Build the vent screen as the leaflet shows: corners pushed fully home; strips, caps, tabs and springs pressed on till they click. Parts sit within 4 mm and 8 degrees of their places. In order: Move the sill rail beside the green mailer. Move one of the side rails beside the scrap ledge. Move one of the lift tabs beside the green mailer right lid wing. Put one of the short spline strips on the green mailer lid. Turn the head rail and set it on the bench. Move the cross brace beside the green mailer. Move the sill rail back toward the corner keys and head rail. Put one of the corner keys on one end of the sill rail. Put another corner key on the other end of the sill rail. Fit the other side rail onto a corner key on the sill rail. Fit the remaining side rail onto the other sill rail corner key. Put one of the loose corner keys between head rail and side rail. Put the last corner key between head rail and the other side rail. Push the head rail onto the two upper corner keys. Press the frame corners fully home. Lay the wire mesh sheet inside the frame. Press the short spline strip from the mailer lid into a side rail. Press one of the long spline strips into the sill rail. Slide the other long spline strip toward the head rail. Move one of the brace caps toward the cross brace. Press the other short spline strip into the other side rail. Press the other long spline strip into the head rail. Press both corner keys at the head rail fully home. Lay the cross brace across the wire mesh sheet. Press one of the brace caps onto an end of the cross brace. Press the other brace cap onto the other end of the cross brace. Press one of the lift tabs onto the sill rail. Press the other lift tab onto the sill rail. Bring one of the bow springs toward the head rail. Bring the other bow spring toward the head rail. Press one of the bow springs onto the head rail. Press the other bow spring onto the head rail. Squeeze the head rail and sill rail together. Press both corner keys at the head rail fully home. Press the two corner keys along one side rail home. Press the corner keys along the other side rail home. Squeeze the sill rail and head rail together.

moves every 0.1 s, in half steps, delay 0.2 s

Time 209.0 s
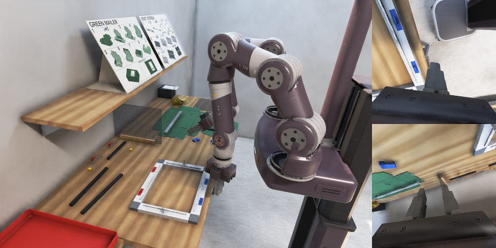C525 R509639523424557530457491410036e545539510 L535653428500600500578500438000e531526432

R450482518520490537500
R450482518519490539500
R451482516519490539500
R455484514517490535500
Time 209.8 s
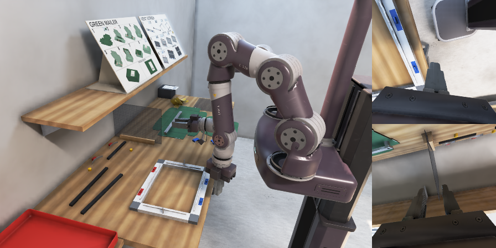C525 R489633531404506527472499404036e541561517 L535653428500600500578500438000e531526432

hold
R501498498
hold
hold
hold
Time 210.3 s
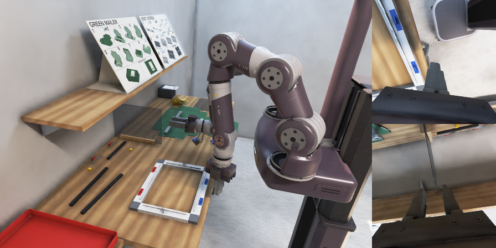C525 R487632531403500525475501403036e541563517 L535653428500600500578500438000e531526432

hold
R501498496
hold
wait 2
R489498502
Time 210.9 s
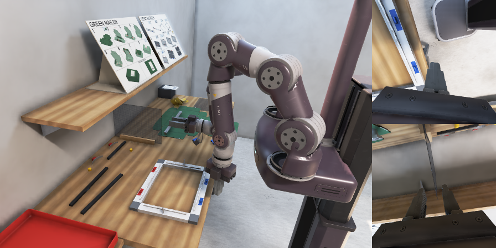C525 R487632531403500525475501403036e541563517 L535653428500600500578500438000e531526432

R474498505499500502500
R458498509
R451498509
R451498509
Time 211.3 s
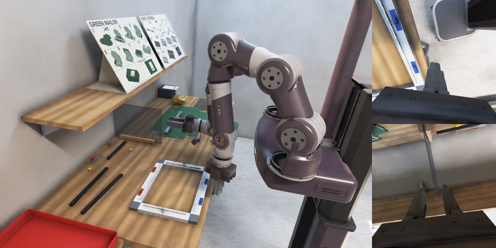C525 R482632532403499525475500403036e540564516 L535653428500600500578500438000e531526432

R458496509
R470498507
R478498506498500499500
R489498502
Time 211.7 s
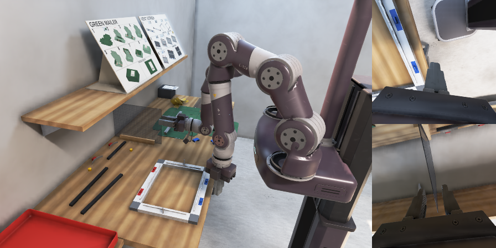C525 R473632534403499525475500403036e538564515 L535653428500600500578500438000e531526432

hold
hold
R501498498500500500464
hold
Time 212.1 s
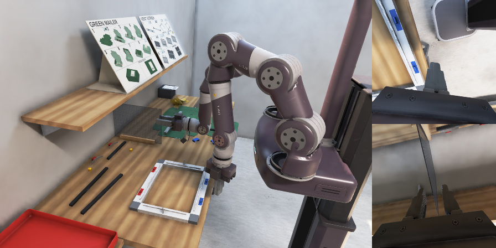C525 R471632535403500525475499403036e537564515 L535653428500600500578500438000e531526432

hold
hold
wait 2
R502488497
R502478497
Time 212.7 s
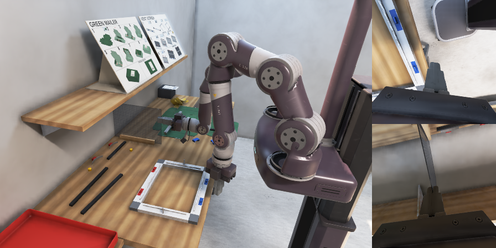C525 R471632535403500526474499403000e537564515 L535653428500600500578500438000e531526432

R501466498
R501460498
R501460498
R501466498
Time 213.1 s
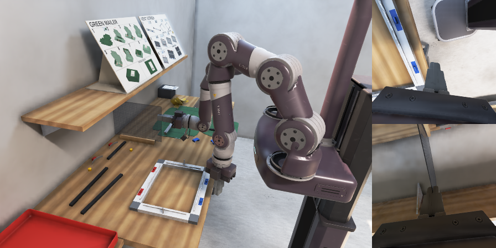C525 R471626535403500526474499403000e538558515 L535653428500600500578500438000e531526432

R501474498
R501480498
R501488498
hold
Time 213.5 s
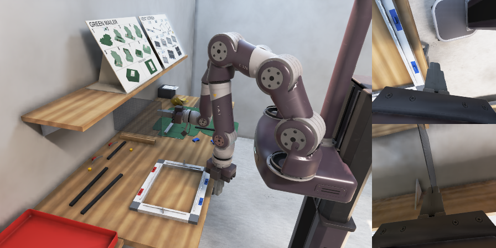C525 R471621535403500525474499403000e539553514 L535653428500600500578500438000e531526432

hold
R501494488506494499500 L472498491500492500540
R499488474508488496500 L439498482500484500500
R496486462513482492500 L406500475500476500500
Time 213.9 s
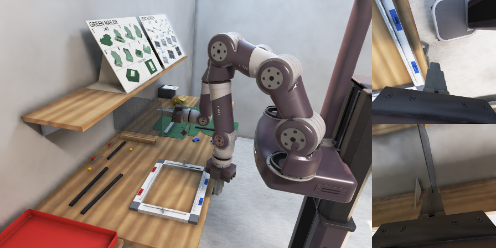C525 R471620534403500524476500403000e539553514 L533652428500600500579500439000e530526430

R493484455516478492500 L390500471500472500500
R493482455518478493500 L379498468500468500500
R496482458519478491500 L379498468502468501500
R500482460520478493500 L390498471500472503500
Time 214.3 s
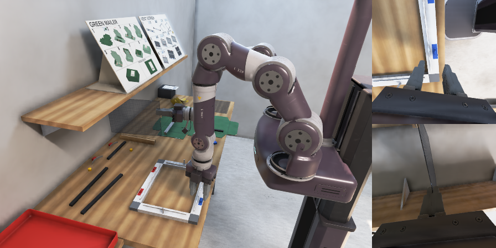C525 R469617525400505509492513401000e541548514 L508652422501600500591499458040e521526418

R502482464519478494500 L404498471499476502500
R504484468521478495500 L425498477499480502500
R505482469521478495500 L445498484499484502500
R510484470522478497500 L472498491
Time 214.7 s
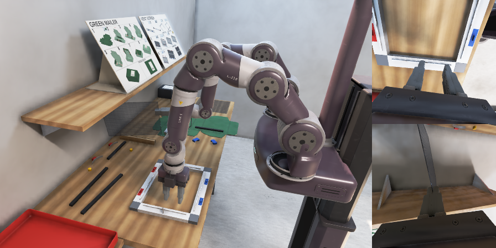C525 R469615519400509496506526404000e543543514 L491652417501600500596500472040e514530411

R510482473522480497500
R512484477523480499500 L500498500
R512484477523480499500
R514486478523480499500
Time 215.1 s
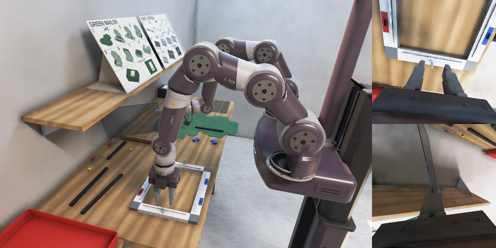C525 R471612513402513483521540411000e545538514 L487652416500600500597500476040e513531410

R515488479523482499500
R517488480523482502500
R517488480523482502500
R517488483523480502500
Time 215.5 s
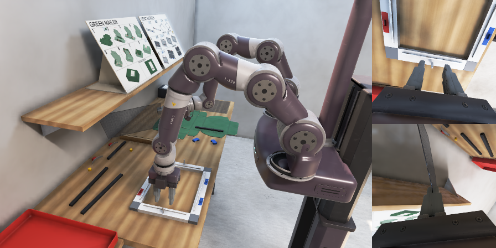C525 R474609509405517472532554423000e548534515 L487652416500600500597500476040e513531410

R519488484525480503500
R521490485525482503500
R521490485525482503500
R521492485522482504500
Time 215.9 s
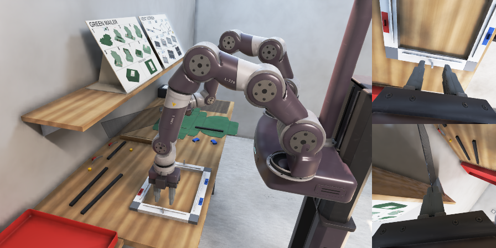C525 R477607505409521463541567438000e551530515 L487652416500600500597500476040e513531410

R522492487524482505500
R522492487524482505500
R523492489524482505500 Le506502495
R523494489524480505500
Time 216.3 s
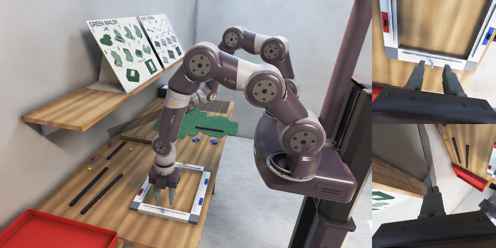C525 R482606503414525456545578457000e554527516 L487652416500600500597500476040e513531410

R524496491522480507500
R526496489522482507500
R526498489522482507500
R524498491522480507500
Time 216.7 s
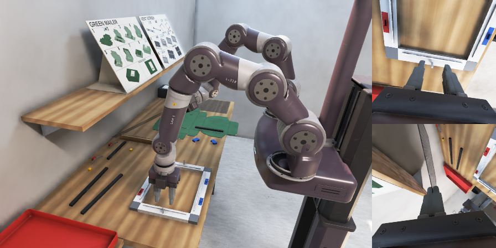C525 R486606501419530449547585476000e556525516 L487652416500600500597500476040e513531410

R524500491521480505500
R524498491521480505500
R526500489521480508500
R527502490521480508500
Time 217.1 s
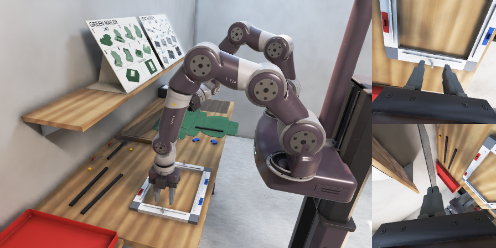C525 R491606499426535443545589497000e559523516 L487652416500600500597500476040e513531410

R527504490520478507500
R526504489520478507500
R526506489520478507500
R527506487518478509500
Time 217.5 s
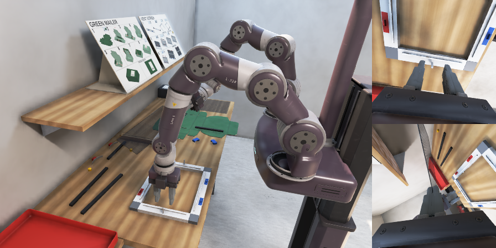C525 R497607497434541437538591519000e560521516 L487652416500600500597500476040e513531410

R527508487517476507500
R526512485517476507500
R525514483517476507500
R524516481515474506500
